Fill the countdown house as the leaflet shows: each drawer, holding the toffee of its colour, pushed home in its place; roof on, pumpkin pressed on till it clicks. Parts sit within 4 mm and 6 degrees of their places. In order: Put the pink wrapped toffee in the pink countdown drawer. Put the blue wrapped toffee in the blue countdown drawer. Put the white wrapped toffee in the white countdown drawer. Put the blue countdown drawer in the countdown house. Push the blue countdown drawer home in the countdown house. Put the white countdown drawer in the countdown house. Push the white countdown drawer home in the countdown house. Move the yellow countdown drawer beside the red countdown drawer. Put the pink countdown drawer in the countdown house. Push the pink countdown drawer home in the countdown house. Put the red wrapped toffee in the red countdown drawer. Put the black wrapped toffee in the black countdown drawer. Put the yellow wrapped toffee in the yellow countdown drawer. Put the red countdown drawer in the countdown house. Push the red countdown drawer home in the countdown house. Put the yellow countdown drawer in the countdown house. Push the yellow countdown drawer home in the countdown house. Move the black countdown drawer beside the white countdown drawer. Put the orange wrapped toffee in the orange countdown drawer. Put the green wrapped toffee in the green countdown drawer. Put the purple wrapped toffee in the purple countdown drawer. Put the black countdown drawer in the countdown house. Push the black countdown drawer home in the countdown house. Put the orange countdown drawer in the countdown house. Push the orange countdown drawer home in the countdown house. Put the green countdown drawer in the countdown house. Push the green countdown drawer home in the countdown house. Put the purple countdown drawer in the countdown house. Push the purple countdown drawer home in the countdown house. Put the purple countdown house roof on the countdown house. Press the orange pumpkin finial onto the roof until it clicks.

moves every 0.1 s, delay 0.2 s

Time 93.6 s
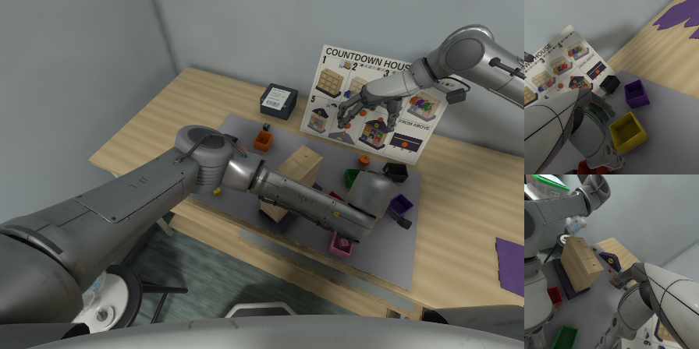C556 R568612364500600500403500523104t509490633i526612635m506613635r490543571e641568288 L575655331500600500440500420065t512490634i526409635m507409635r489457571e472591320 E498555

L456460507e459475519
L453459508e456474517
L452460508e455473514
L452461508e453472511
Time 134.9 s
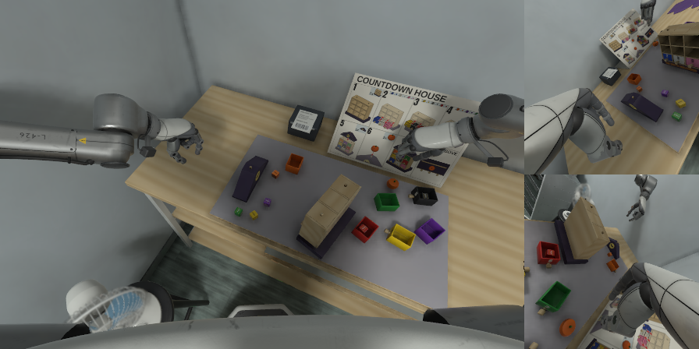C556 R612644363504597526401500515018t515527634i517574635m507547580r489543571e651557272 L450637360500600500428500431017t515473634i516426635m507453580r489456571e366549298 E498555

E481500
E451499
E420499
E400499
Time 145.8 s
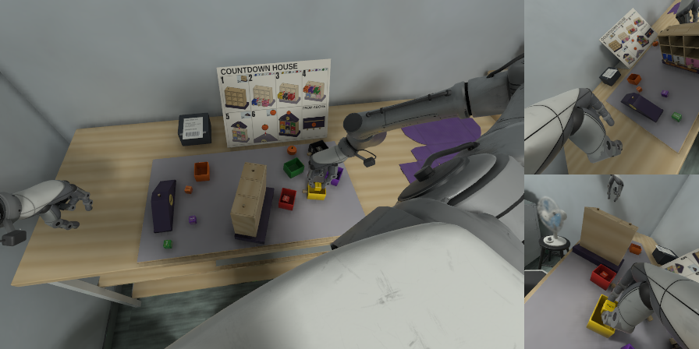C555 R549674359497597476400500510008t516533634i517567635m507548568r489547560e618560334 L391637315500600500474500403017t515473634i516426635m507453580r489456571e351549218 E467555

R500499498t500499500i500501500
Rt500499500i500501500
Rt500498500i500502500
hold
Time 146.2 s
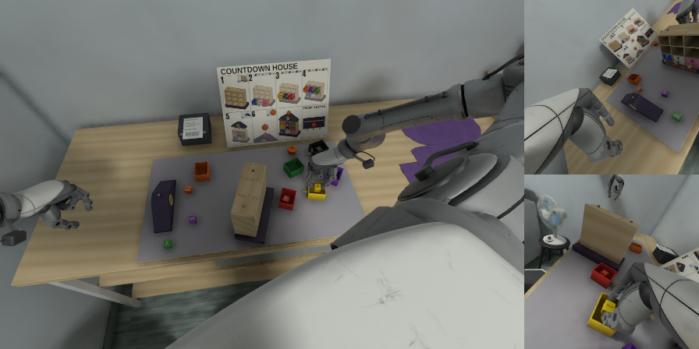C555 R549675359498597476400500510011t515531634i517568635m507548568r489547560e618561334 L391637315500600500474500403017t515473634i516426635m507453580r489456571e351549218 E467555

Ri500502500m500499504r500498503
Rt500499500m500499506r500499505
R500499499i499501500m500500506r500499506
R500496499t499497500i499503500m500500504r500499506
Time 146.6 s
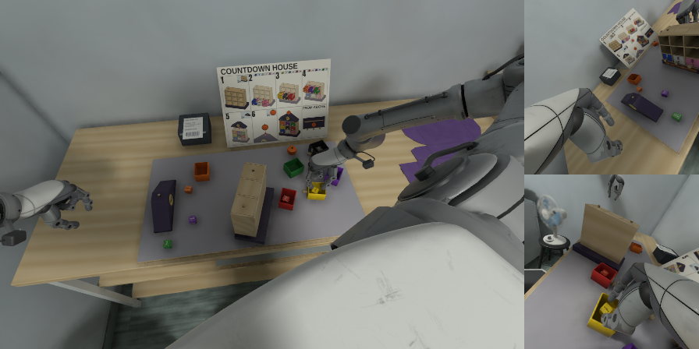C555 R549675359498597476400500510014t515530634i517570635m507548569r489547561e618560334 L391637315500600500474500403017t515473634i516426635m507453580r489456571e351549218 E467555

R500492499r500499505
R500487499m499500502r500498504
R500483499i500501500m499500502r500499503
R500484499m500500502
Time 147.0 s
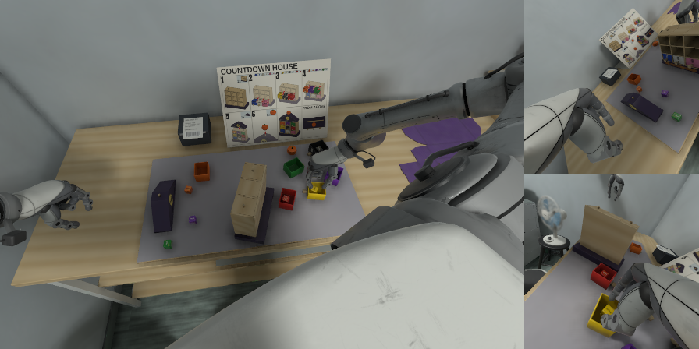C555 R549674359498597476400500510017t515528634i516573635m507547575r489545568e618559334 L391637315500600500474500403017t515473634i516426635m507453580r489456571e351549218 E467555

R500488498m500500502
R500493499m500500502
Rm500500502
R500499499m500500502
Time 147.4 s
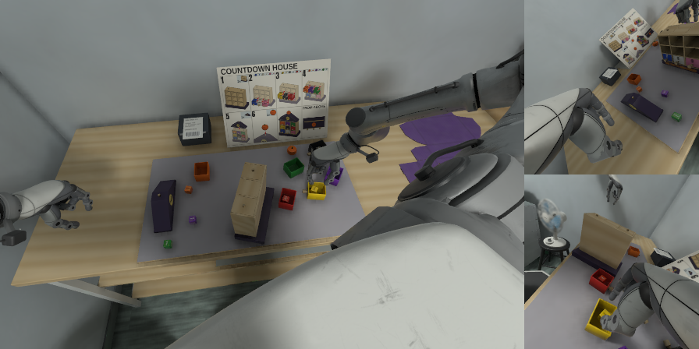C555 R549668359498597477400500510018t515527634i516575635m507547577r489544571e620554334 L391637315500600500474500403017t515473634i516426635m507453580r489456571e351549218 E467555

Rm500500502
hold
Rt500498501i500504501m500500504
Rt498488502i502515502m499501517
Rt496475501i505526501m498520541
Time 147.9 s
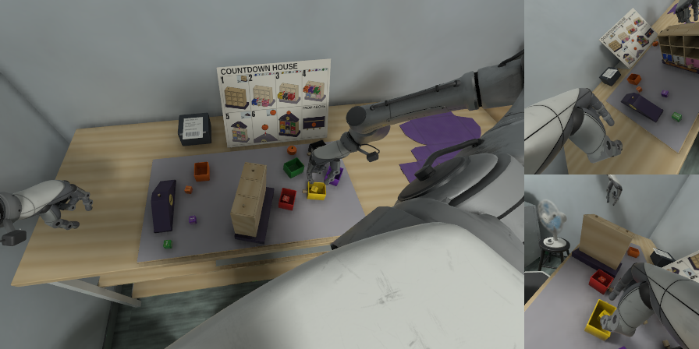C555 R549667359498597476400500510018t515527634i516575636m507547580r489544571e620554334 L391637315500600500474500403017t515473634i516426635m507453580r489456571e351549218 E467555

Rt495469499i505529499m498549550
Rt496474497i506520498m501562536
Ri505512498m502545515
Ri504506499m502524502
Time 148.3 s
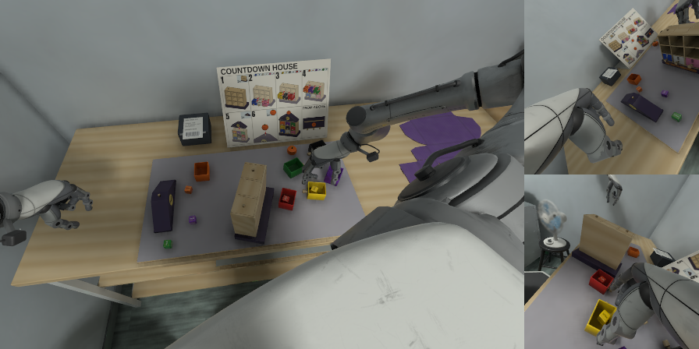C555 R549667359498597476400500510075t510499635i521604637m505577629r489544571e620554334 L391637315500600500474500403017t515473634i516426635m507453580r489456571e351549218 E467555

hold
Rt500503500i501499500m500500499
R497499498t501506501i500496500m500493499
R494499498t501509501i500494500m500490500
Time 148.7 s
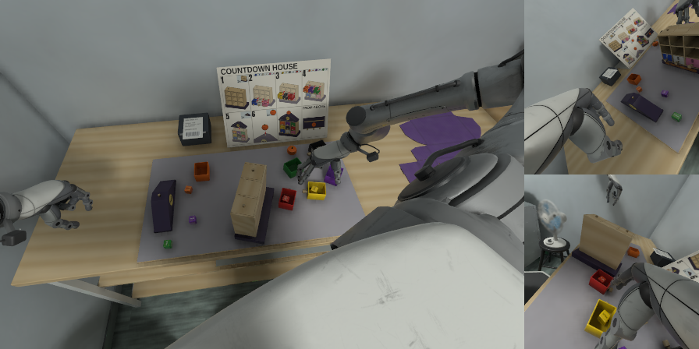C555 R549667359498597476400500510104t509490633i525611635m507612636r489544571e620554334 L391637315500600500474500403017t515473634i516426635m507453580r489456571e351549218 E467555

R489499497499502500500t502510500i500494499m500489500
R484500496498503500500t502511500m500489500
R481500496497503500500t502510500i500495499m500489500
R481500496497503501500t502510500i500493500m500489500
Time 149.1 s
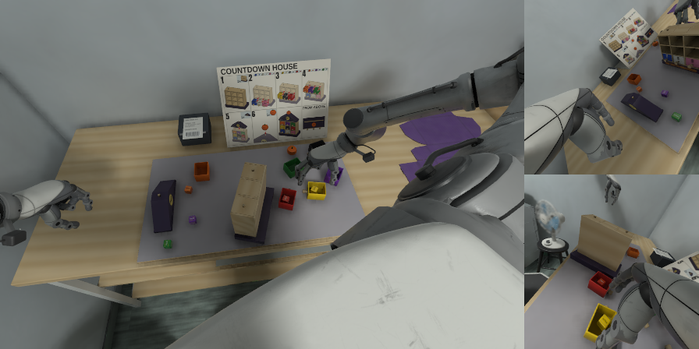C555 R546667359497597476401500511087t510499634i525603637m507602635r489544571e619555334 L391637315500600500474500403017t515473634i516426635m507453580r489456571e351549218 E467555

R480500496498504501500t501505500i500490500m500495500
R480501495498504501500t501504500i500490500m500496500e490506509
R480500496497504501500t501503500i500496500
R480500496497503500500i500497500
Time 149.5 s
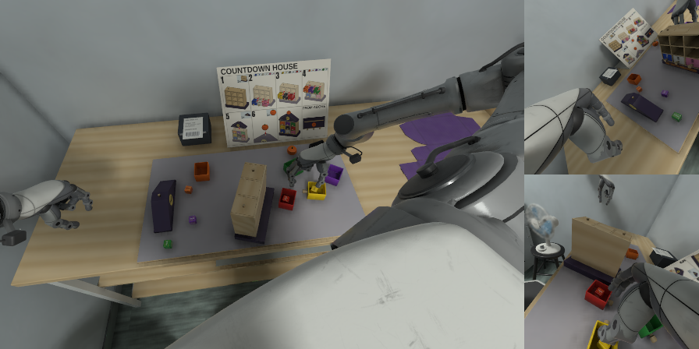C555 R538668357495596471401500516065t512511634i525594636m507589635r489544571e616558337 L391638315500600500474500403017t515473634i516426635m507453580r489456571e351549218 E467555

R481502496498503500500t500504500m500498500r500500499
R483503496498503501500t500499500i501500500m500499500r501500500
R487503496499503501500t500500501i500499500m500501500
R493502498500502500500t500499500m500501500r500500501
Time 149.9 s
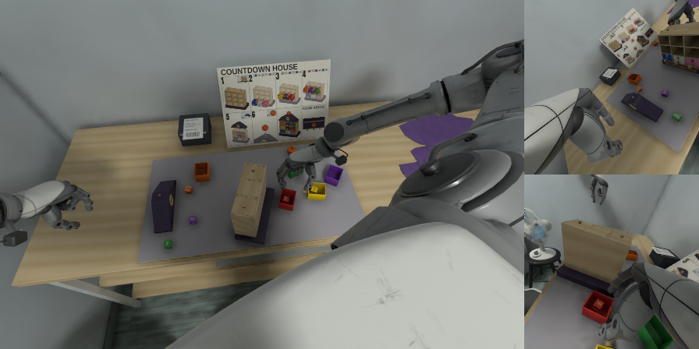C555 R528670356493594467402500522057t513514634i525588636m507587635r489544571e612560340 L391638315500600500474500403017t515473634i516426635m507453580r489456571e352550218 E467555

R496500498
hold
hold
R500500499
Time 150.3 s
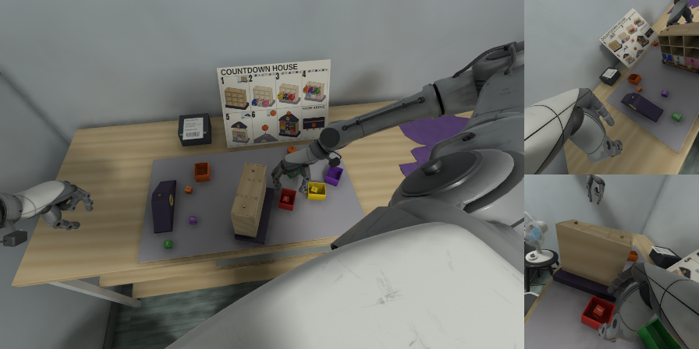C555 R525671355492594466403500524058t513514634i525588636m507588635r489544572e610562342 L391638315500600500474500403017t515473634i516426635m507453580r489456571e351550218 E467555

hold
hold
R500505499
R500512499500501501500
R500519499
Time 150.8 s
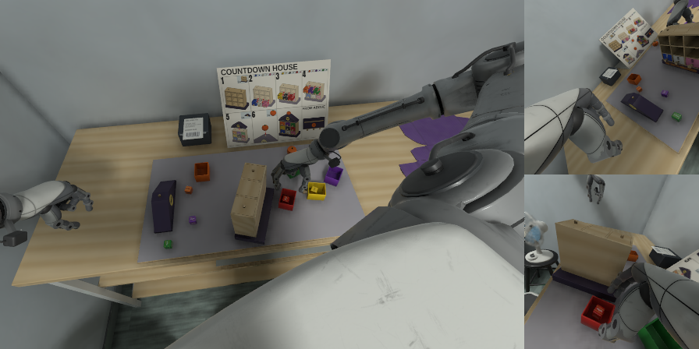C555 R525671355492594466403500524058t513514634i525588636m507588635r489544572e610562342 L391638315500600500474500403017t515473634i516426635m507453580r489456571e351550218 E467555

R500523500500501500500t500502500i500498500m500498500
R500519499t501505500i500495500m500495500
R500511499m500495500
Rt501505500i500495500m500495500
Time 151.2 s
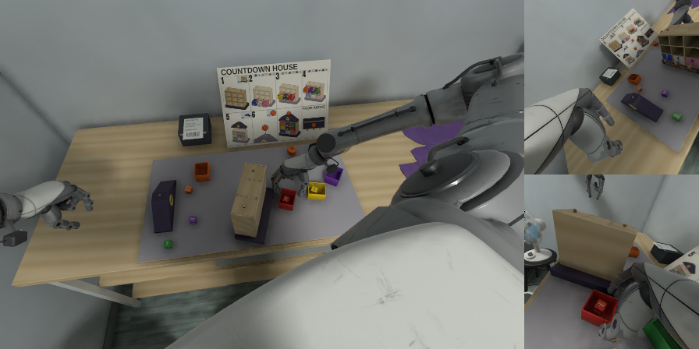C555 R525677355491594466403500525058t513514634i525588636m507588635r489544572e609569342 L391638315500600500474500403017t515473634i516426635m507453580r489456571e351550218 E467555

R501503498t501504500i500495500m499495500
Rt501504500i500494500m500495500
Ri500498500m500499500r500500499
Rt501513498i500495499m500496499r500500497
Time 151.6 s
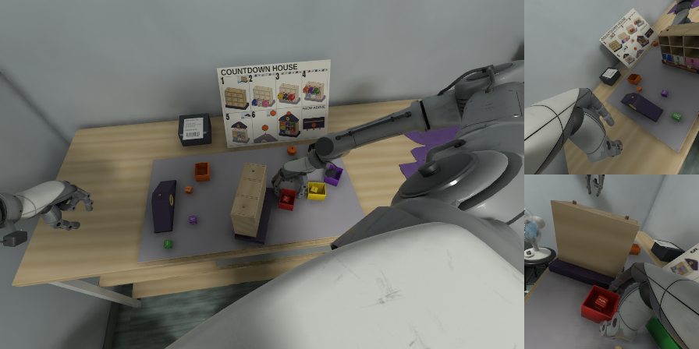C555 R525682356490594466403499525048t513518634i525583636m507583635r489544572e608572342 L391638315500600500474500403017t515473634i516426635m507453580r489456571e351550218 E467555

Rt502522496i499492498m499493498
Rt502524495i499490498m499491497r500500497
Rt502525495i499488498m499489497r500500497
R500498500t502524495r500500497
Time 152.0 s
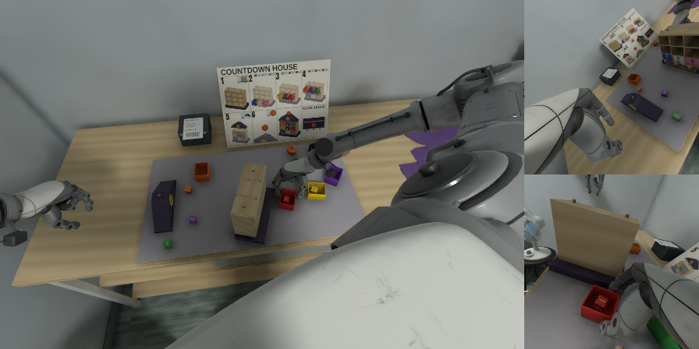C555 R525682355491594466403500525045t513519634i526580635m507581635r489544569e608572342 L391638315500600500474500403017t515473634i516426635m507453580r489456571e351550218 E467555

R500494500499500500500t502524495r500500497
R500487499t502524495r500501497e500491503
R500474499499500500500t502524495r500501497e503481503
R500461499499499500500t502524495r500501497e506473501
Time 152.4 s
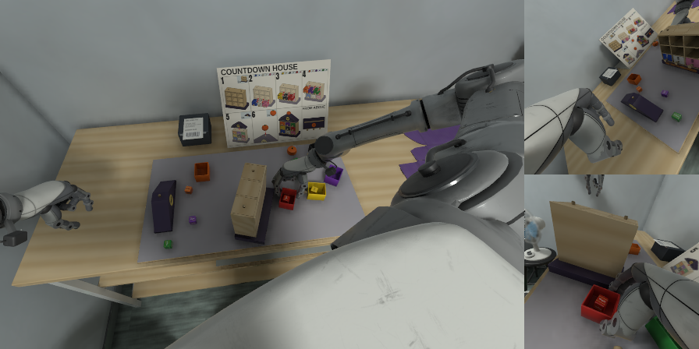C555 R525681356491593466403500525045t513520634i526580636m507581635r489544566e608572341 L391638315500600500474500403017t515473634i516426635m507453580r489456571e351550218 E467555

R499451498t502524495r500501497e507468499
R497445497499498501500t502524495e508464497
R492444496499494501500t502524495m500489497r500501498
R486446494499489500500t502524495r500501499
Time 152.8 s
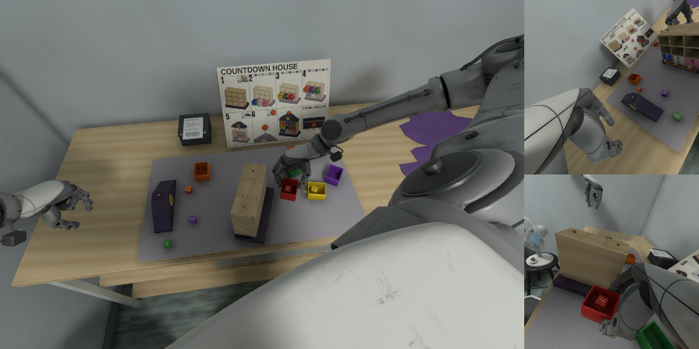C555 R524662355491593465403500524045t513520634i526580636m507581635r489545562e611559341 L391638315500600500474500403017t515473634i516426635m507453580r489456571e351549217 E467555

R476452490499482499500t502524495
R466460486499475500500t502524494
R459471483499469500500t502524494
R455480482499466500500t502524494e455525533
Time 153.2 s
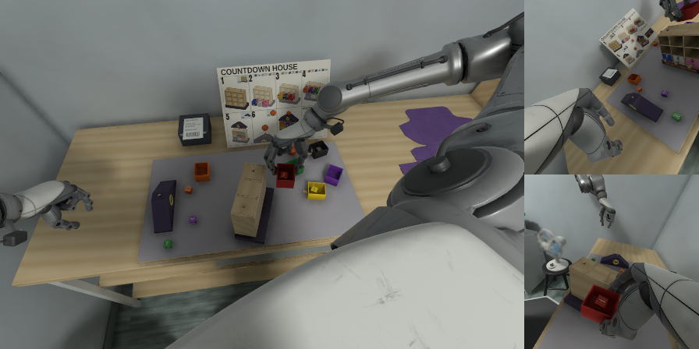C555 R517641353499593464400500504045t513520634i526580636m507581635r489546560e612548342 L391638315500600500474500403017t515473634i516426635m507453580r489456571e351550218 E467555

R452488481499465500500t502524495e441528536
R452494480499464500500t502524495
R453497479500464500500t502524495
R453499478500464500500t502524495
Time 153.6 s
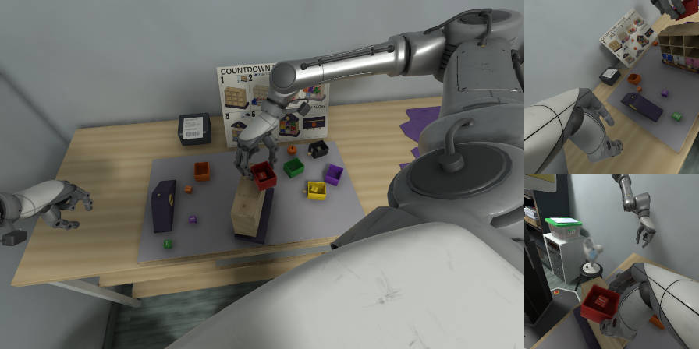C556 R498633345517593467411500454044t514520634i526580636m507581635r489546560e594556354 L391638315500600500474500403017t515473634i516426635m507453580r489456571e352549217 E467555

R454502478500464500500t502524495
R456506479500466500500t502524495e417517509
R460514481500469500500t502524495
R466524484501473500500t502524495
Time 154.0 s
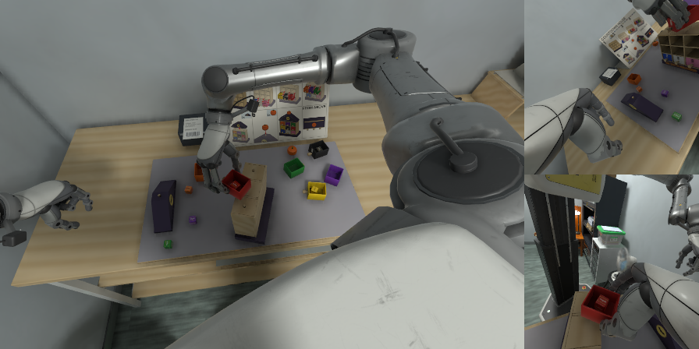C556 R481634338531593478443500418044t514520634i526580636m507581635r489546560e562568364 L391638315500600500474500403017t515473634i516426635m507453580r489456571e352549217 E467555

R475537487501480500500t502524495
R485545490501486501500t502524495
R495545493500491500500t502524495
R502538495500494498500t502524495e482520488
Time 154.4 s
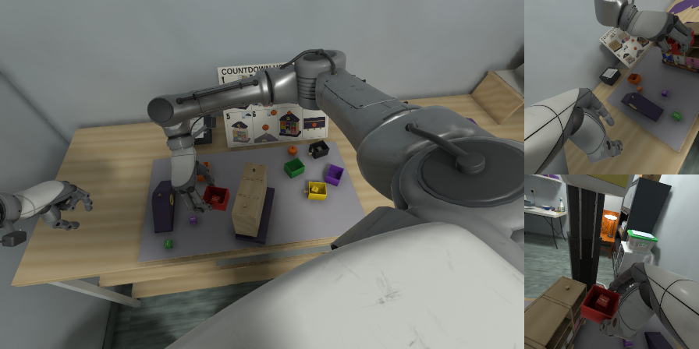C555 R466647331538592493482499402044t514520634i526580636m507581635r489546560e534577362 L392638315500600500474500403017t515473634i516426635m507453580r489456571e352549217 E467555

R506526496500497496500t502524495e486511492
R507516497501499494500t502524495
R505508499501500494500t502524495
R503504499500500495500t502524495
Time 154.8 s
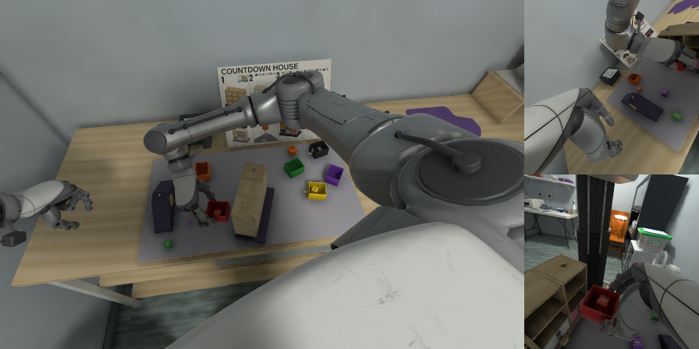C555 R466662329543590495491499400045t514520634i526580636m507581635r489546560e524586357 L391638315500600500474500403017t515473634i516426635m507453580r489456571e352549217 E467555

Rt502524495
Rt502524495
Rt502524495
Rt502524495
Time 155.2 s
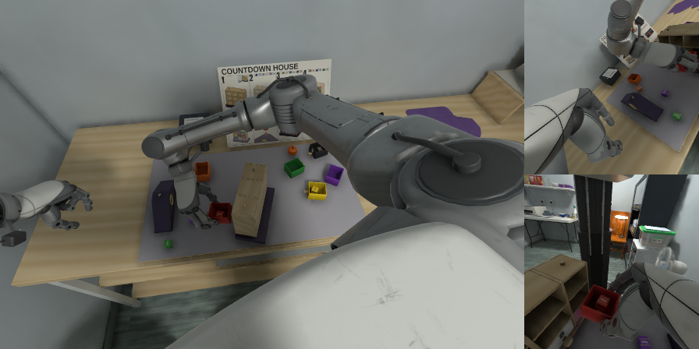C555 R467663329548588495491500400045t514520634i526580636m507581635r489546560e521587356 L391638315500600500474500403017t515473634i516426635m507453580r489456571e352549217 E467555

Rt502524495i498488497
Rt502524495
Rt502524495
Rt502524495i499488498
R502500500t502524495
R503500500t502524495
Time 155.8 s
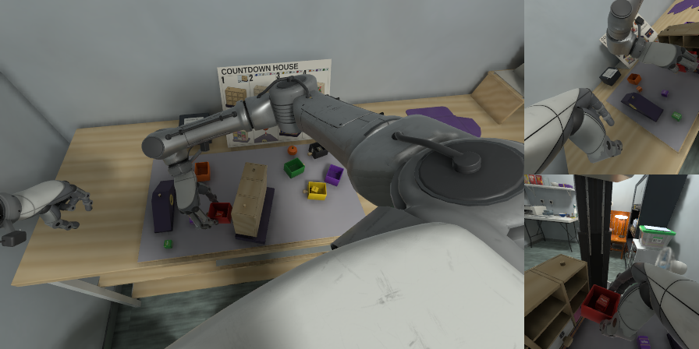C555 R467663329548588495491500400045t514520634i525580635m507581635r489546560e522587356 L391638315500600500474500403017t515473634i516426635m507453580r489456571e352549217 E467555

Rt502524495
R502499500t502524495
Rt502524495
Rt502524495
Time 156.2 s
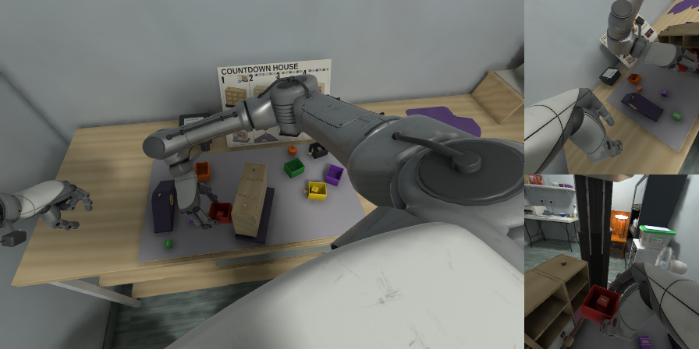C555 R467664329548588495491500400045t514520634i525580635m507581635r489546560e522587356 L391638315500600500474500403017t515473634i516426635m507453580r489456571e352549217 E467555

R503499500500501499500t502524495
R507499500500502499500t502524495
R509500500499502500500t502524495
R509500499t501524495
R507500498t501524495
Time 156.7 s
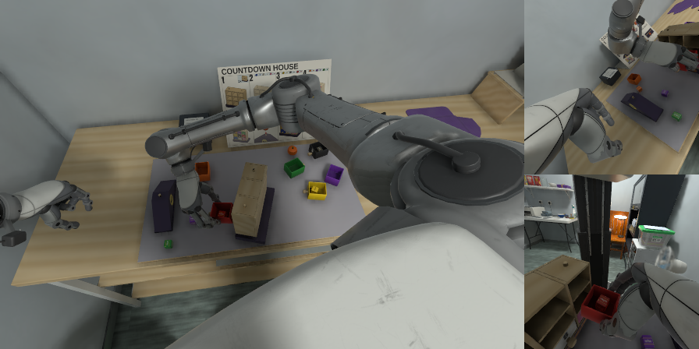C555 R469664330549587495489500401045t514520634i525580635m507581635r489546560e523587356 L391638315500600500474500403017t515473634i516426635m507453580r489456571e352549217 E467555

R504503497t501524495
R502504497t501524495
R504501498501501502500t501524495
R507498499501501504500t501524495
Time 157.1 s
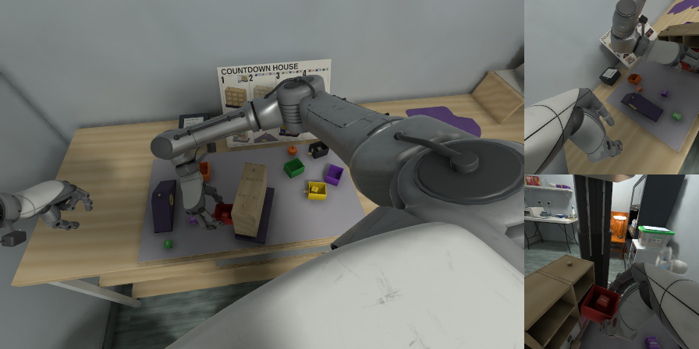C555 R471665329548587493488499401045t514520634i525580635m507581635r489546560e525588357 L391638315500600500474500403017t515473634i516426635m507453580r489456571e352549217 E467555

R509496499500502505500t501524495
R510495500500503506500t501524495
R510495501501504506500t501525495
R510496501501504506500t501524495
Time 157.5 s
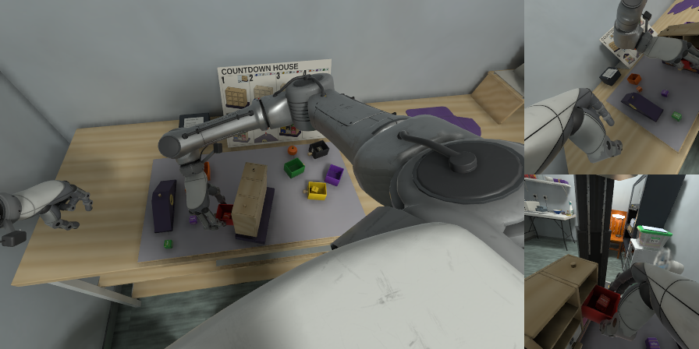C555 R473664329543590493486499401045t514520634i525580635m507580635r489546560e530587358 L391638315500600500474500403017t515473634i516426635m507453580r489456571e352549217 E467555

R511497500501504505500t501524495
R509497499500503503500t501524495
Rt501524495
Rt501524495
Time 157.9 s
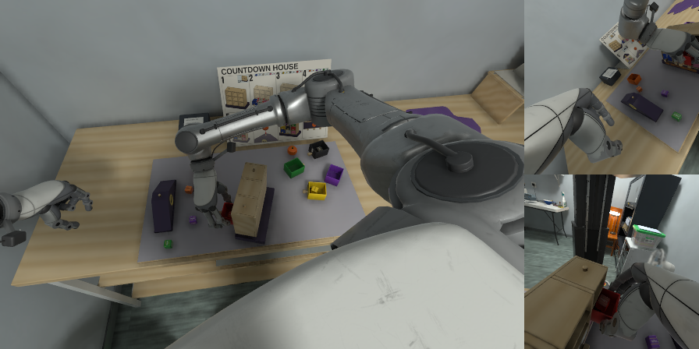C555 R477663329536593493480500402045t514520634i525580636m507581635r489546560e540586360 L391638315500600500474500403017t515473634i516426635m507453580r489456571e352549217 E467555

Rt501524494
Rt501524494
Rt501524495
R502499500500500501500t501520496i499490498m500491498
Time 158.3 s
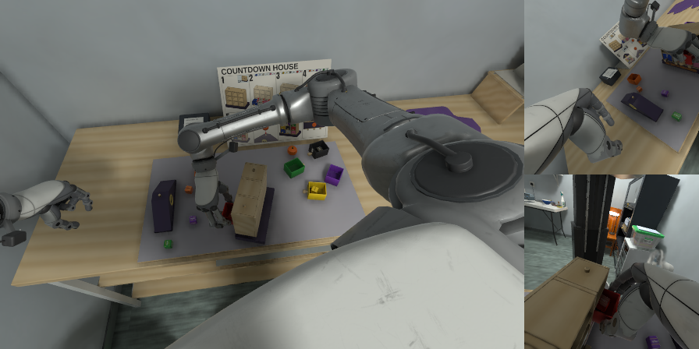C555 R477663329535593492480499402044t514520634i525580636m507581635r489546560e542586360 L391638315500600500474500403017t515473634i516426635m507453580r489456571e352549217 E467555

Rt500507499i500496499m500497499
R502500499t500499500i500501500m500501500
hold
Rt500499500i500501500
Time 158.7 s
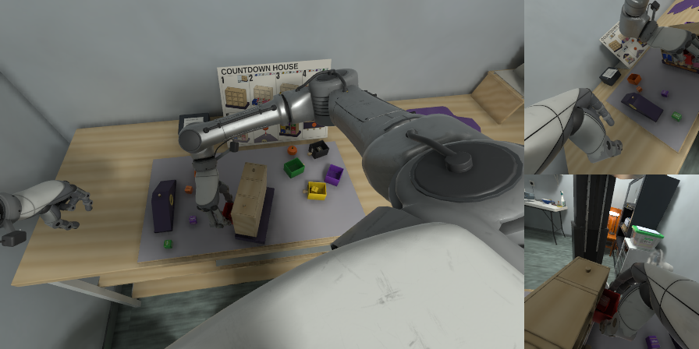C555 R477663329534594492480499402046t513519634i526581635m507581635r489546560e543586360 L391638315500600500474500403017t515473634i516426635m507453580r489456571e352549217 E467555

R501500500i500501500m500501500
R499500500t500498500i500503500m500503500
R492499500500499498500t499494500i500506500m500507500r500499503
R483497501500498497500i500506500r500499506
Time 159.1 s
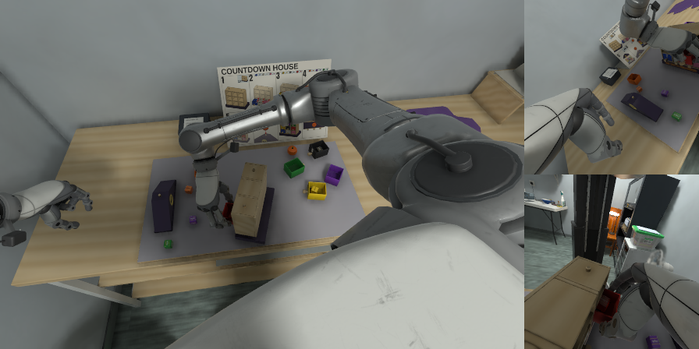C555 R477663329534594492480499402049t513517634i526583636m507583635r489546560e543586360 L391638315500600500474500403017t515473634i516426635m507453580r489456571e352549217 E467555

R474497502500497496500t500497500m500503500r500499506
R469496504500496495500r500499506
R476497510500496496500r500499505
R487497516500497497500r500499504e473495495
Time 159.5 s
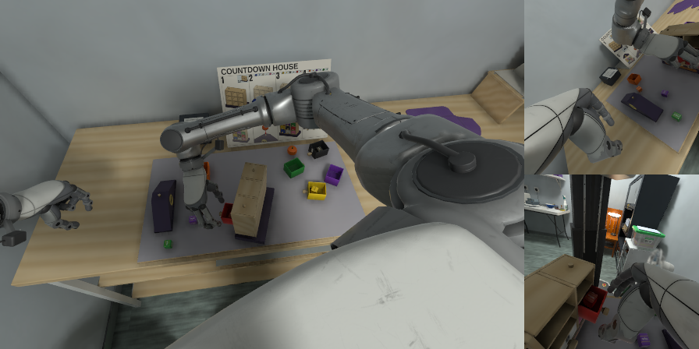C555 R468662330540591492483499401060t512512634i526589636m507589635r489545566e533587359 L391638315500600500474500403017t515473634i516426635m507453580r489456571e352549217 E467555

R501498517e489494499
R511499513r500499501
R516500507
R517500500
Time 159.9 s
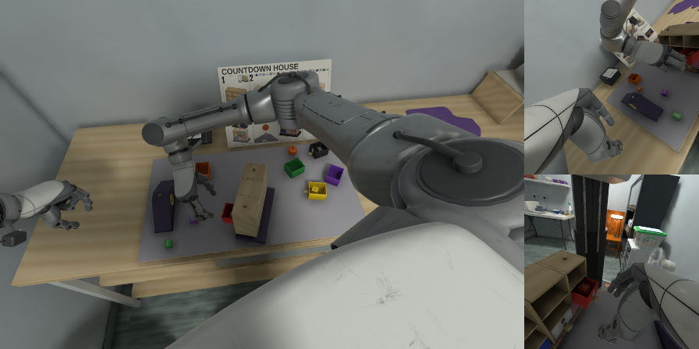C555 R465662337544590493486499401060t512513634i526589636m507588635r489544571e522585357 L392638315500600500474500403017t515473634i516426635m507453580r489456571e353549217 E467555

R516499497
R516499497
R517499497
R518499496
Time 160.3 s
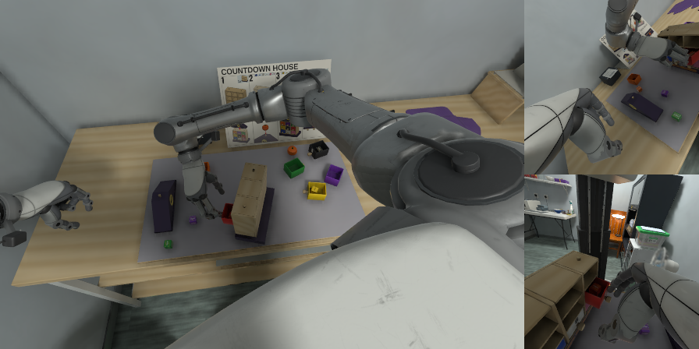C555 R471662337543590494487500401060t512513634i526589636m507588635r489543571e528585358 L391638315500600500474500403017t515473634i516426635m507453580r489456571e352550217 E467555

R517499497
R514500497
R509500498
R505499499
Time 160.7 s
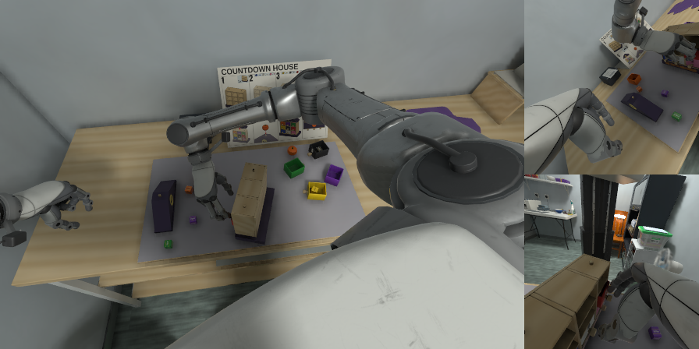C555 R478662336543590494487500401060t512513634i526589636m507588635r489543571e535585360 L391638315500600500474500403017t515473634i516426635m507453580r489456571e352550217 E467555

hold
hold
hold
R497499500
R492498501
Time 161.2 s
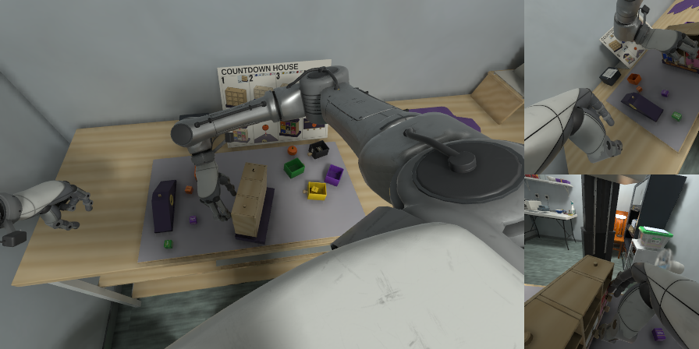C555 R479662335543590494486500401060t512513634i525589636m507588635r489543571e538584360 L391638315500600500474500403017t515473634i516426635m507453580r489456571e352550217 E467555

R488492502
R487483503t500499500i500502500m499502500
R494469503t500497500i500503500m499503500e495481507
R504457504
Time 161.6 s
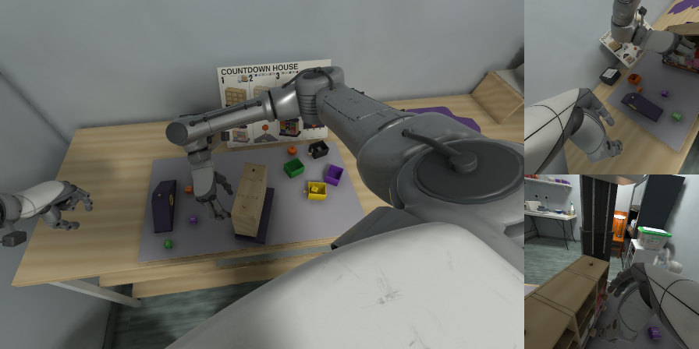C555 R476660336543590494486499401060t512513634i526589636m507588635r489543571e534584360 L391638315500600500474500403017t515473634i516426635m507453580r489456571e352550217 E467555

R518455506500500501500m500502500
R531460509500499501500
R544471513500499501500
R552483516500500501500
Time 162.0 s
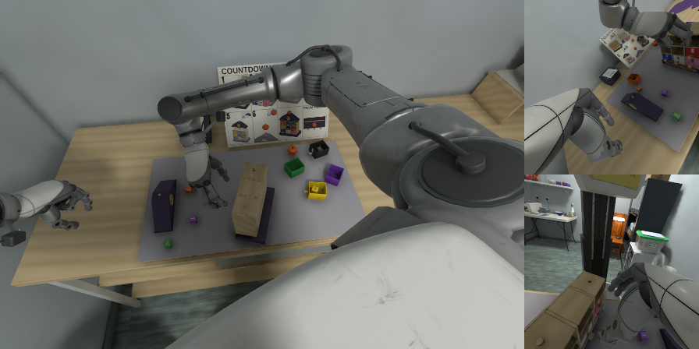C555 R477644338543590494487500401065t512510634i526591636m506591635r489543571e539574364 L392637315501600500474500403017t515473634i516426635m507453580r489456571e352549217 E467555

R555495517500500501500e547487499
R555505516499499501500e544490496
R552516515499499501500e540497493
R549525514500499501500e535504491
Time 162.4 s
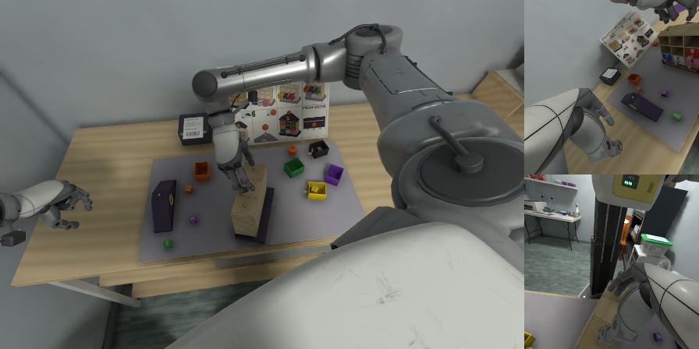C555 R497636345540591495488501401066t512510634i526592636m507592635r489543571e559566365 L391637315500600500474500403017t515473634i516426635m507453580r489456571e352549217 E467555

R546531514500499501500e528507491
R544535513500499501500
R544537512501499501500
R543536512501499501500
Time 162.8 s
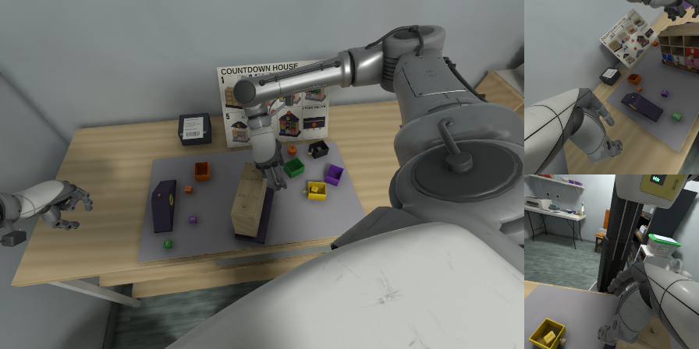C555 R516644351538592495489499401066t512510634i526592636m507592635r489543571e575566361 L391638315500600500474500403017t515473634i516426635m507453580r489456571e352549217 E467555

R541534512501499501500
R536531510501499501500
R526523507501499501500
R516513504
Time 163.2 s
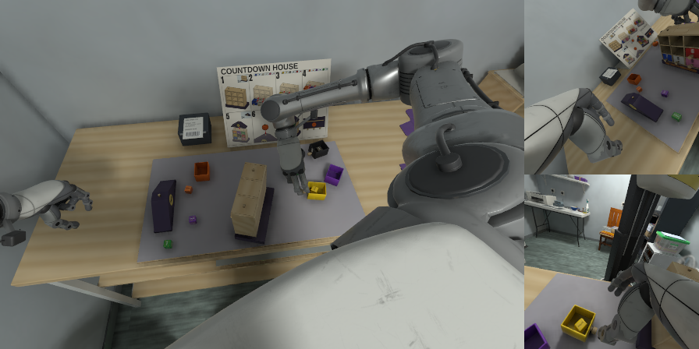C555 R537662357536593495490499401066t512510634i526592636m507592635r489543571e585571357 L391637315500600500474500403017t515473634i516426635m507453580r489456571e352549217 E467555

R508506501
R503502500
hold
hold
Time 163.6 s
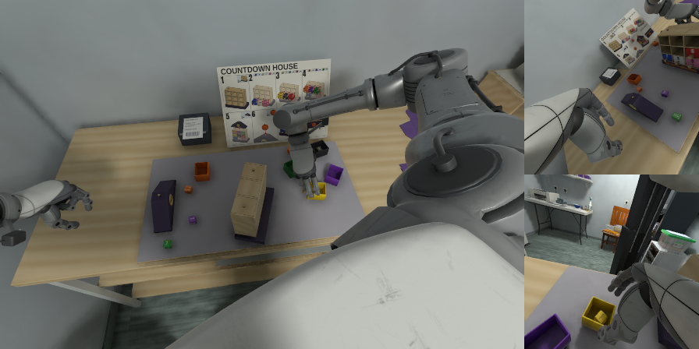C556 R545670360536593496491499400066t512510634i526592636m507592635r489543571e588573355 L391637315500600500474500403017t515473634i516426635m507453580r489456571e351549217 E467555

hold
hold
hold
R499499499
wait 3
